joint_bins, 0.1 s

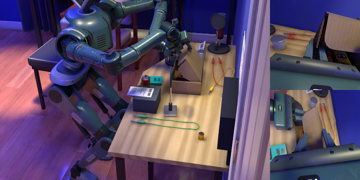R joints 95 30 -78 86 -78 63 -53, 556 -6 982, 26 63 -73, 88 15 44, 45. L joints 104 24 -119 117 -163 88 115, 556 84 909, 96 8 -25, 8 -100 -2, 13. Torso joints 255. Base. Camera 924 -1704 1848, -30 79 -54, 94 33 -4

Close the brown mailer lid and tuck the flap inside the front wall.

128 128 128 128 128 128 128 104 128 128 128 128 128 128 128 45 128 128 128 128
